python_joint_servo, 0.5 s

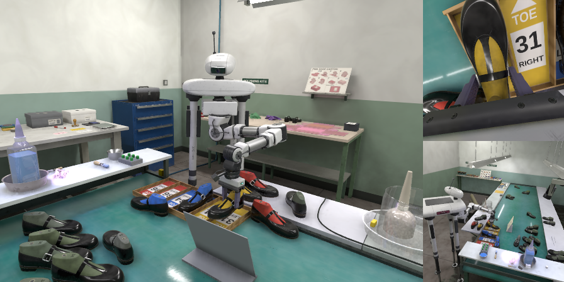R joints -54 98 94 108 84 84 -4, 719 0 787, 0 0 -100, -77 -64 0, 58. Torso joints 521. Base. Camera 1774 -180 1326, -97 8 -24, 8 100 2
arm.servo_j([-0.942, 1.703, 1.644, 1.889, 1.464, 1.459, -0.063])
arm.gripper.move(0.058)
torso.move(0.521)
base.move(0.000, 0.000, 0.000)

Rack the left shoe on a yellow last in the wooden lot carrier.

arm.servo_j([-0.976, 1.698, 1.660, 1.916, 1.470, 1.444, -0.159])
arm.gripper.move(0.049)
